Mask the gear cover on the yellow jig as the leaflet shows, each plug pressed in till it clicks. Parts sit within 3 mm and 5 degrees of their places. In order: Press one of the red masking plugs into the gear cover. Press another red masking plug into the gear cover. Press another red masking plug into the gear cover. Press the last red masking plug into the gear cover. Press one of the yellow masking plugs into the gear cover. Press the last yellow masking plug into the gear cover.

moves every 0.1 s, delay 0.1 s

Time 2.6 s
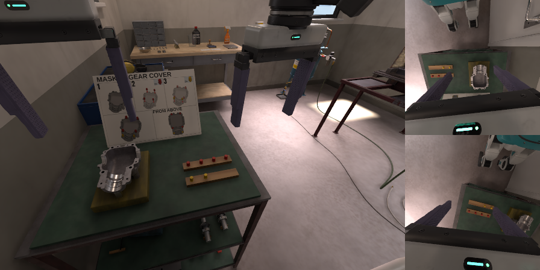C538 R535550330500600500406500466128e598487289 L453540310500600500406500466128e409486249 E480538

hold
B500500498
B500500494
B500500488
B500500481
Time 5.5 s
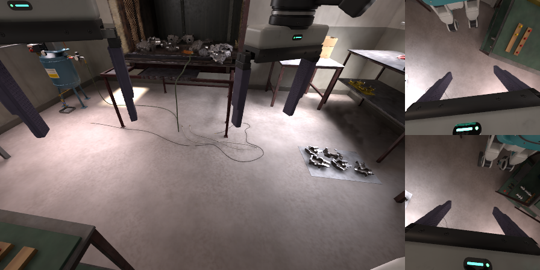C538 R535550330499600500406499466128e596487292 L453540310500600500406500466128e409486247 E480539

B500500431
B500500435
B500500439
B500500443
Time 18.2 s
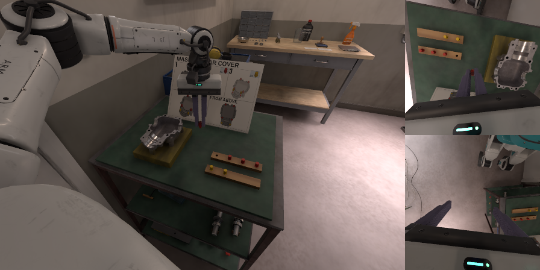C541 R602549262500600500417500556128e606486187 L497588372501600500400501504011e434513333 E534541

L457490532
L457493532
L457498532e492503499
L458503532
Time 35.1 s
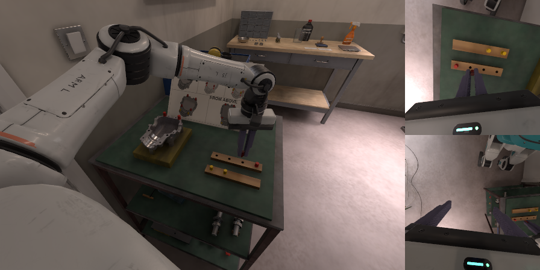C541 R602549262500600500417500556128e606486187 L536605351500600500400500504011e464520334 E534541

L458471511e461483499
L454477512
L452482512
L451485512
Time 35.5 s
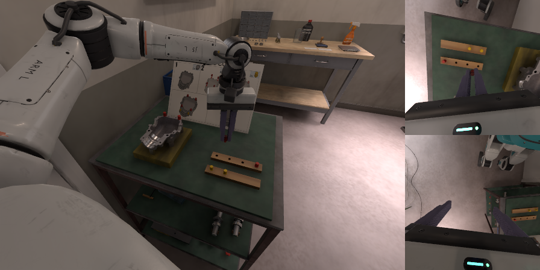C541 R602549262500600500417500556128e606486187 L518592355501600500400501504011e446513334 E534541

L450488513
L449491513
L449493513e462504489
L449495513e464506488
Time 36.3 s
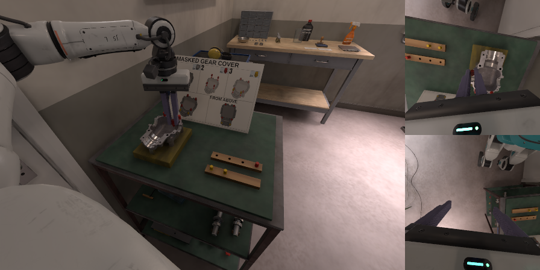C541 R602549262500600500417500556128e606486187 L473584367501600500400501504011e410518325 E534541

L454509512
L460513510
L475515507
L489513503
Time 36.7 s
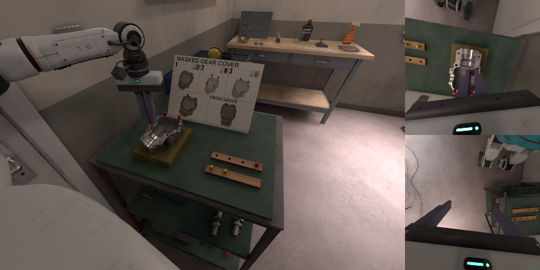C541 R602549262500600500417500556128e606486187 L453588372501600500400501504011e399525319 E534541

L497507501
hold
hold
L501505500
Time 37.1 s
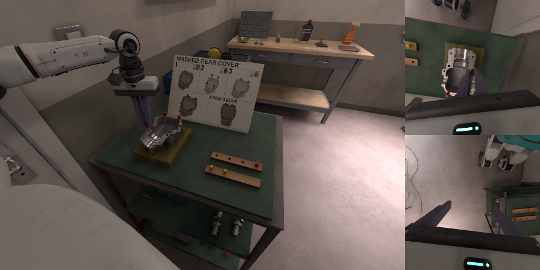C541 R602549262500600500417500556128e606486187 L450592373500600500400500504011e398527318 E534541

L501509500
L500509500
L500507500
L500508500
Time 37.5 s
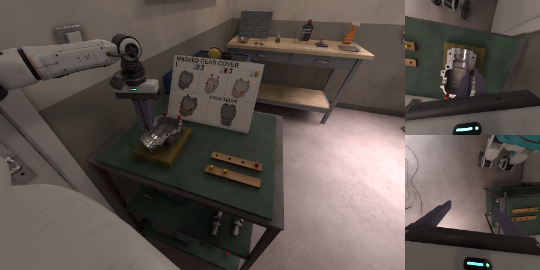C541 R602549262500600500417500556128e606486187 L450595373500600500400500504011e398528319 E534541

L500511500
L500513500
L500513500
L500509500
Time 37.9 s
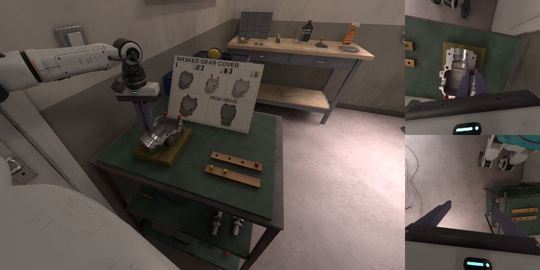C541 R602549262500600500417500556128e606486188 L450597374500600501400500504011e398528319 E534541

L500504500
L500501500
L500499500
hold
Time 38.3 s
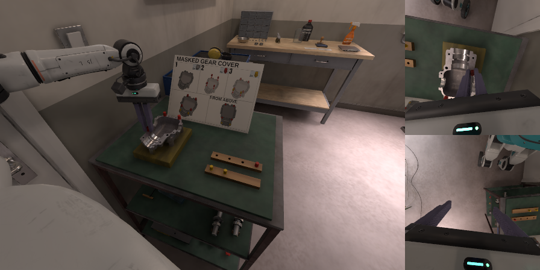C541 R602549262500600500417500556128e606486187 L450597373500600500400500504011e398528319 E534541

hold
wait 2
L500499500500500500521
hold
hold
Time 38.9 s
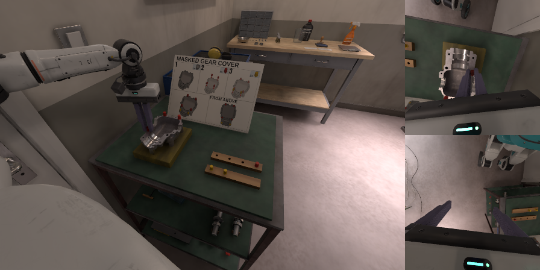C541 R602549262500600500417500556128e606486187 L450597373500600500400500504013e398528319 E534541

hold
hold
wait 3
L500492500
L502484500
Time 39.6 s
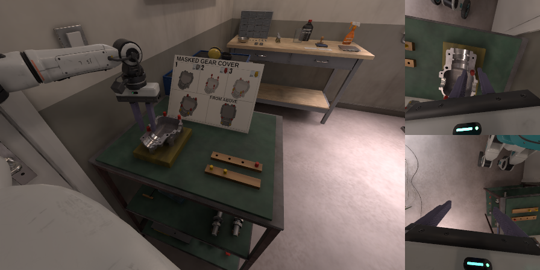C541 R602549262500600500417500556128e606486187 L450597373500600500400500504032e398528319 E534541

L509480497
L519481495
L533484491
L544488488
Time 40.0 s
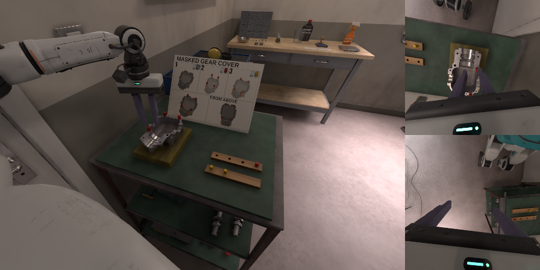C541 R602549262500600500417500556128e606486187 L456588372500600500400500504032e400526320 E534541

L549493487
L551497486
L550499486
L550501486
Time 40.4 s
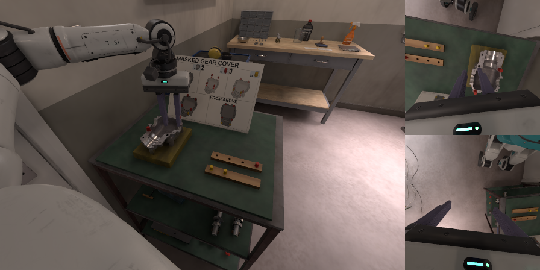C541 R602549262500600500417500556128e606486187 L478586365499600500400499504032e412520326 E534541

L551502487e535488511
L551504487e538489510
L550505487e540493509
L550507486e541496507
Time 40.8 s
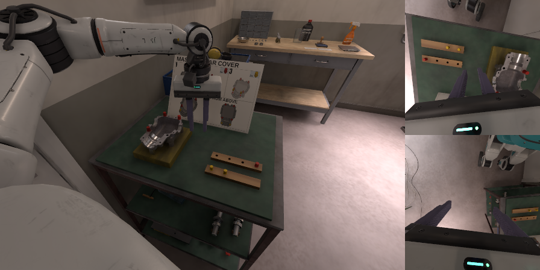C541 R602549262500600500417500556128e606486187 L500587359499600500400499504032e428515332 E534541

L550508487
L549510487
L549512487
L548515487
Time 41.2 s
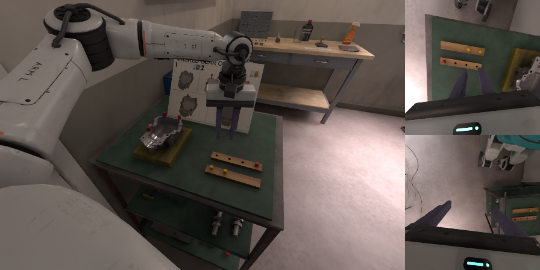C541 R602549262500600500417500556128e606486187 L522591353499600499400499504032e448515334 E534541

L547518487
L545522488501500499500
L540527490e539512492
L532530492
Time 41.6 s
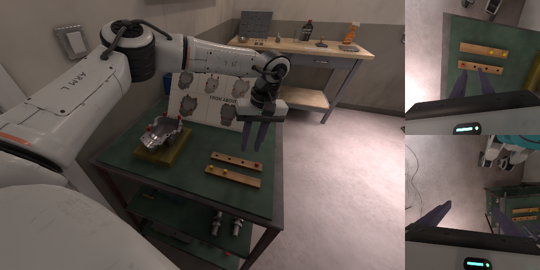C541 R602549262500600500417500556128e606486187 L543600347499600500400499504032e468520333 E534541

L519527495
L508521499
L501511501
hold
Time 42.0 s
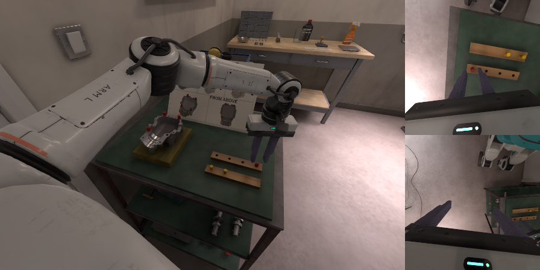C541 R602549262500600500417500556128e606486187 L550610346500600500400500504032e479525331 E534541

L500500500
hold
L500501500
L500506500
L500511500
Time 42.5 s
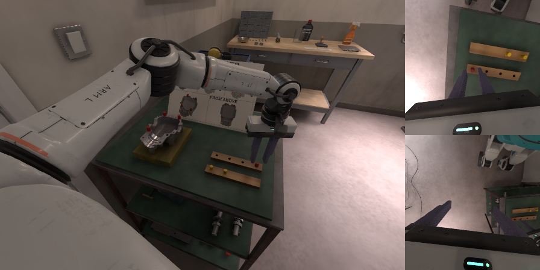C541 R602549262500600500417500556128e606486187 L550611346500600500400500504032e478526331 E534541

L500512500
L500511500
L500507500
L500503501
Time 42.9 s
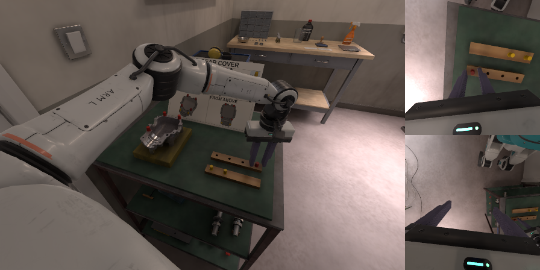C541 R602549262500600500417500556128e606486187 L550616345500600500400500504032e479528331 E534541

hold
L500501500
L500500499500500500468
hold
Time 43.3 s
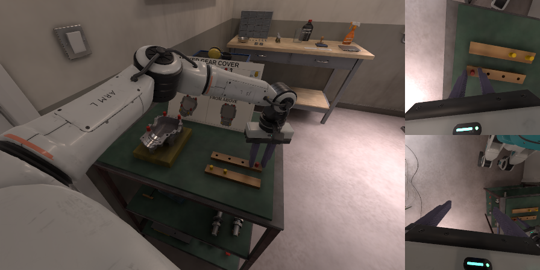C541 R602549262500600500417500556128e606486187 L550617346500600500400500504032e479529331 E534541

L500500500
hold
hold
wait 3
L500493500
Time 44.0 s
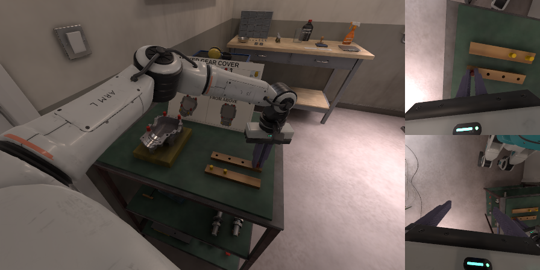C541 R602549262500600500417500556128e606486187 L550617346500600500400500504011e479529331 E534541

L499485500
L496473501
L490465502
L480462505
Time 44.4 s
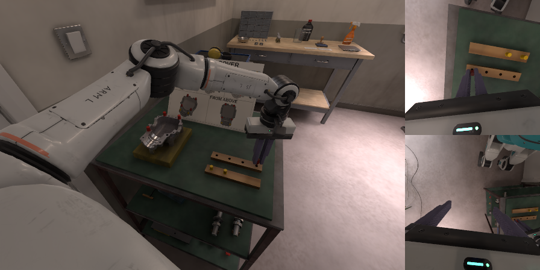C541 R602549262500600500417500556128e606486187 L549610346500600500400500504011e477525331 E534541

L470465507
L462470509
L458475511e461484504
L456480511e459487502
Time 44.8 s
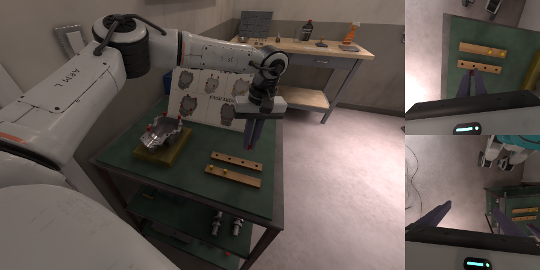C541 R602549262500600500417500556128e606486187 L537595349501600501400501504011e464517334 E534541

L454484511e458493501
L453488512e458497499
L452490512e458499497
L451492512e459503496
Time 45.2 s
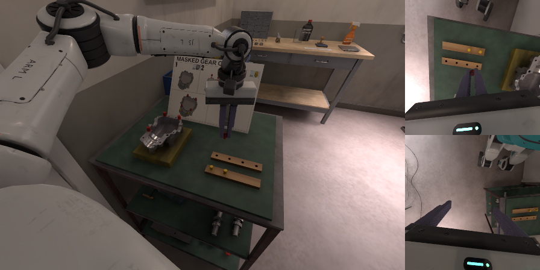C541 R602549262500600500417500556128e606486187 L517587354501600500400501504011e444513334 E534541

L451495512e459503493
L452497512
L452499512
L451502512
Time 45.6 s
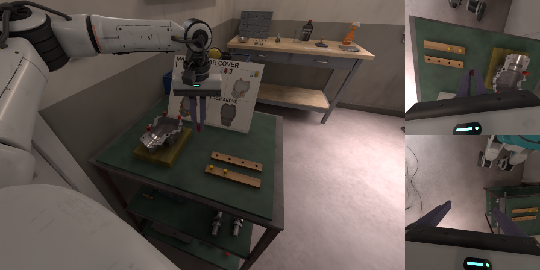C541 R602549262500600500417500556128e606486187 L495584359501600500400501504011e425515331 E534541

L452506512
L457510511
L464513509
L478514505
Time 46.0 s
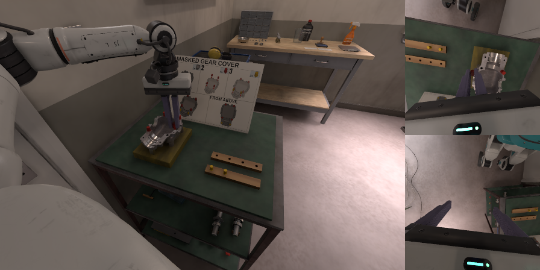C541 R602549262500600500417500556128e606486187 L475587365501600500400501504011e410521326 E534541

L491512502
L498507501
hold
hold
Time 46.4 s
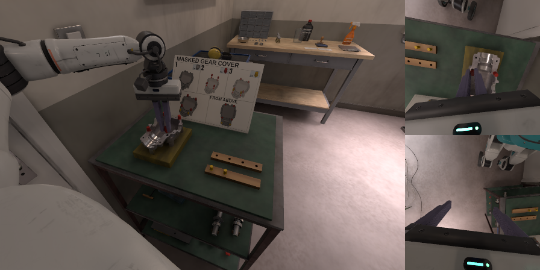C541 R602549262500600500417500556128e606486187 L468592366500600500400500504011e406524324 E534541

hold
L501504500
L501508500
L500509500
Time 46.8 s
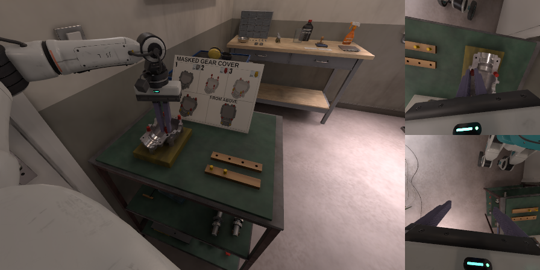C541 R602549262500600500417500556128e606486187 L469593366500600500400500504011e406525324 E534541

L500508500e501497500
L500509500e501497500
L500510500e501502501
L500512500
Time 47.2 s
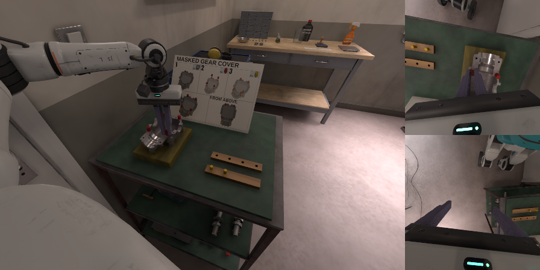C541 R602549262500600500417500556128e606486187 L469596366500600501400500504011e406524324 E534541

L500513500
L500510500
L500504500
L500501500
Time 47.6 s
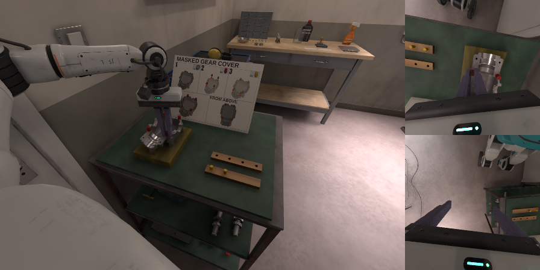C541 R602549262500600500417500556128e606486187 L469597366500600501400500504011e406525325 E534541

L500499500
hold
hold
L500499500500500500521
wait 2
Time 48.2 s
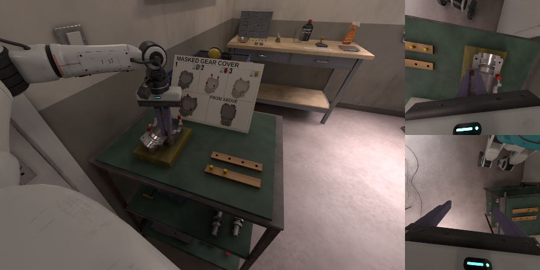C541 R602549262500600500417500556128e606486187 L469597366500600500400500504011e406525324 E534541

hold
hold
hold
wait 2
L500492500
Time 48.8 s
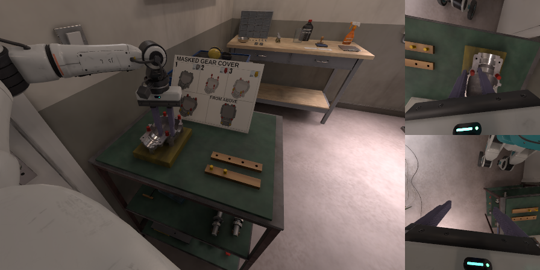C541 R602549262500600500417500556128e606486187 L469597366500600500400500504032e406525324 E534541

L501484499
L506479496
L513478493
L525482486
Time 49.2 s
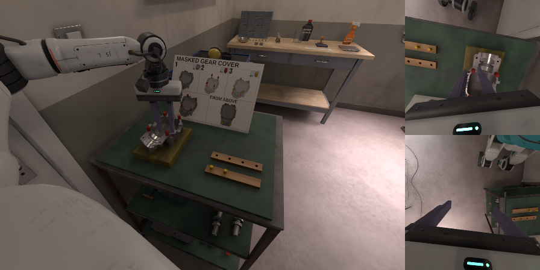C541 R602549262500600500417500556128e606486187 L470591365500600500400500504032e407523324 E534541

L534489479
L540498476e525487510
L541506476e527488510
L540512476e528492510
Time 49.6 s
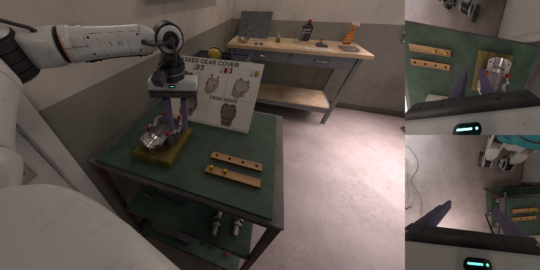C541 R602549262500600500417500556128e606486187 L484586357500600500400500504032e415518328 E534541

L539517477
L536524479
L532530481
L524535485
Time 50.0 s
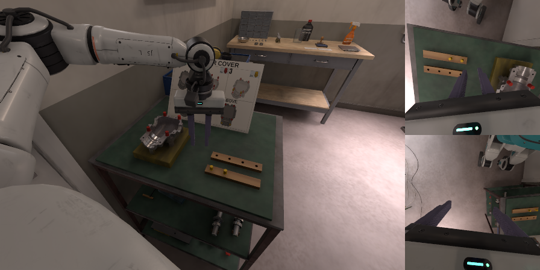C541 R602549262500600500417500556128e606486187 L501594347499600500400499504032e428517332 E534541

L517536490
L509529495
L503520499e505505502
L501510500
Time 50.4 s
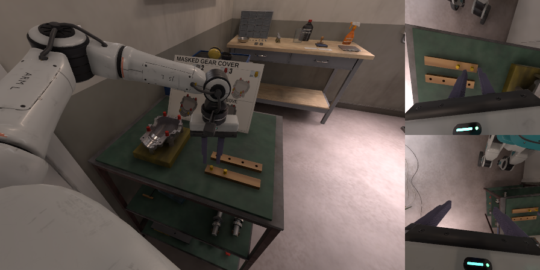C541 R602549262500600500417500556128e606486187 L509608342500600500400500504032e437521335 E534541

hold
hold
hold
L500506500
L500512500
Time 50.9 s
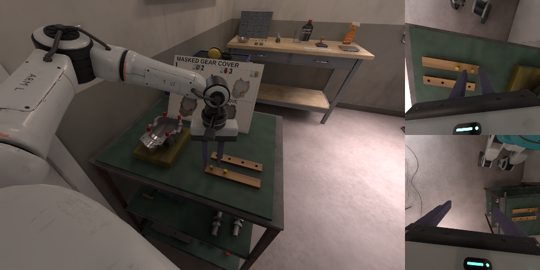C541 R602549262500600500417500556128e606486187 L509611342500600500400500504032e437522335 E534541

L499513500
L499511501
L500507500
L500503500
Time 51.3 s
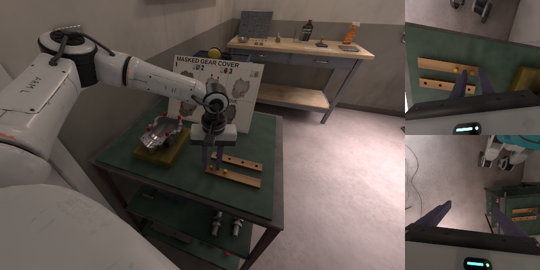C541 R602549262500600500417500556128e606486187 L509616342500600500400500504032e438524336 E534541

L500501500
L500501500500500500468
L500500500
hold
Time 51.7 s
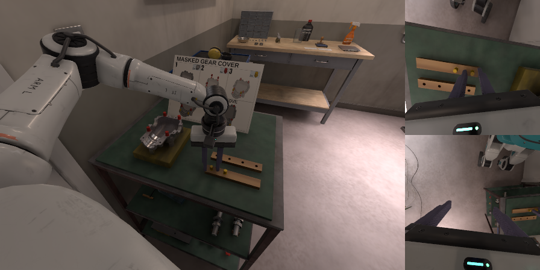C541 R602549262500600500417500556128e606486187 L509617342500600500400500504032e438524336 E534541

hold
hold
hold
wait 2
L500493500
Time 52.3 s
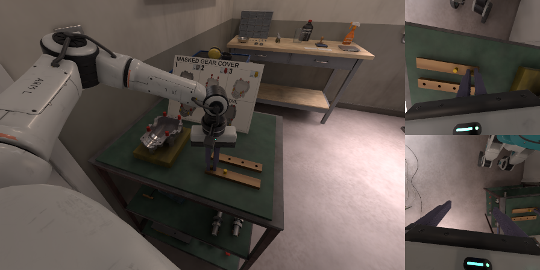C541 R602549262500600500417500556128e606486187 L509617342500600500400500504010e438524336 E534541

L499483500
L496471501
L491462503
L481459506e477483491
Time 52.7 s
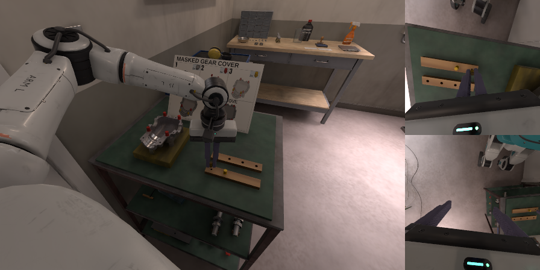C541 R602549262500600500417500556128e606486187 L508610342500600500400500504010e436522335 E534541

L470461509
L462467512
L457474514
L454481515
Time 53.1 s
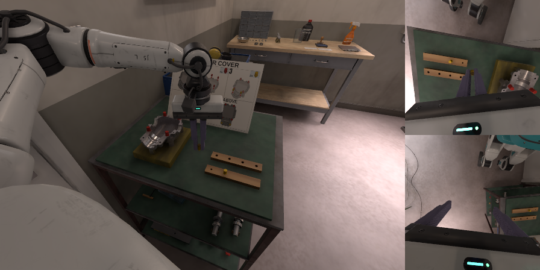C541 R602549262500600500417500556128e606486187 L496592346501600500400501504010e422517331 E534541

L452485516
L451489517
L450493517
L449499517
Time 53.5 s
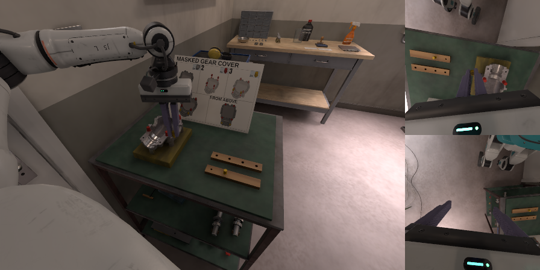C541 R602549262500600500417500556128e606486187 L475585353501600500400501504010e406522323 E534541

L450503517
L455509515
L462514512
L476516508
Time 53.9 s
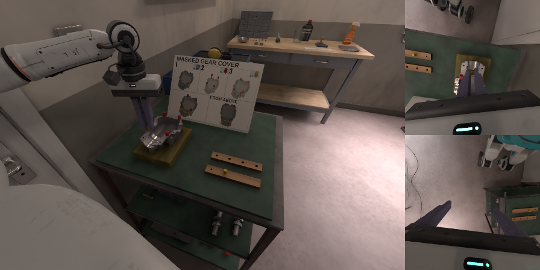C541 R602549262500600500417500556128e606486187 L454586360501600500400501504010e394530315 E534541

L490514504
L498508501
hold
L500500500
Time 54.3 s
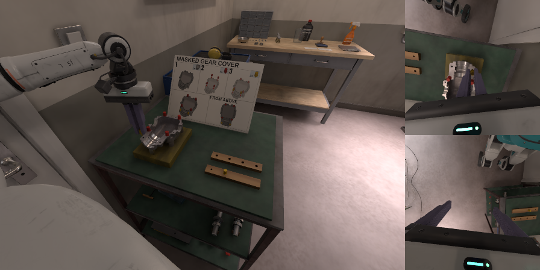C541 R602549262500600500417500556128e606486187 L447592362500600500400500504010e391533313 E534541

hold
L500501501
L501504501
L500508501
L500508500
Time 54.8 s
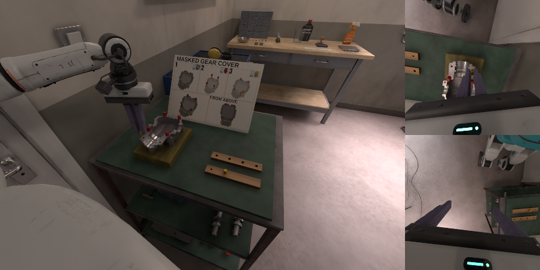C541 R602549262500600500417500556128e606486187 L447593363500600500400500504010e391533313 E534541

L500508500
L500509500
L500511500
L500512500
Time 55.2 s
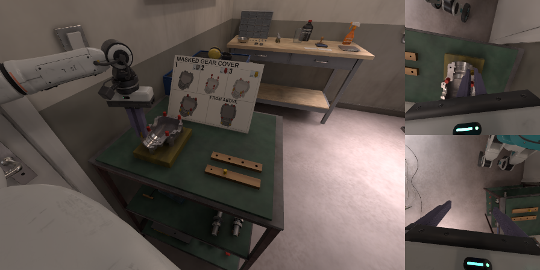C541 R602549262500600500417500556128e606486187 L447596363500600500400500504010e391534313 E534541

L500513500
L500509500
L500503500
L500501500
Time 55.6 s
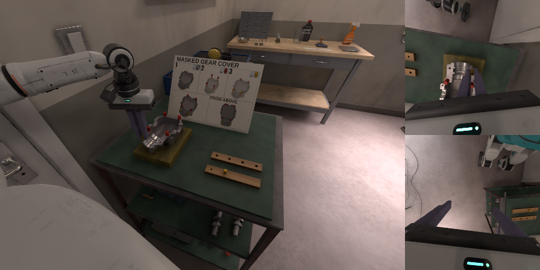C541 R602549262500600500417500556128e606486187 L447598363500600501400500504010e391534313 E534541

L500499500
L500498500
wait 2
L500499500500500500522
hold
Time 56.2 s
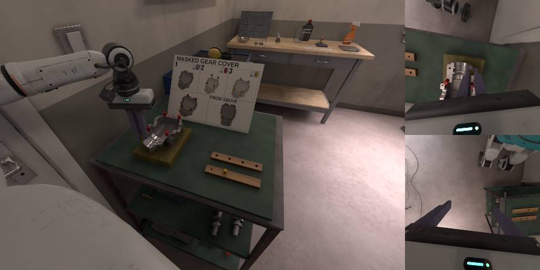C541 R602549262500600500417500556128e606486187 L447597363500600500400500504010e391534313 E534541

hold
hold
hold
L500500500
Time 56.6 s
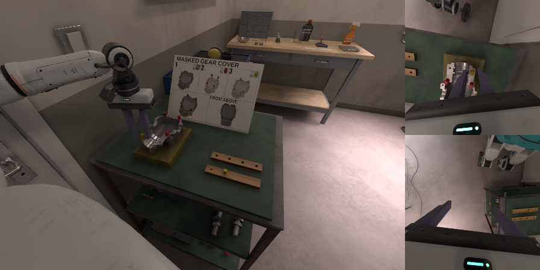C541 R602549262500600500417500556128e606486187 L447597363500600500400500504032e391534313 E534541

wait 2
L500492500
L502484499
L509480497e505490503
L517480494
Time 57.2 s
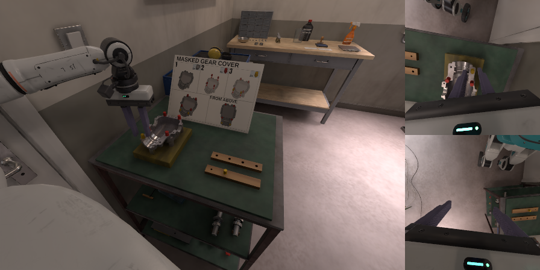C541 R602549262500600500417500556128e606486187 L448593363500600500400500504032e391533313 E534541

L531482490
L542488485
L547494484
L549499484
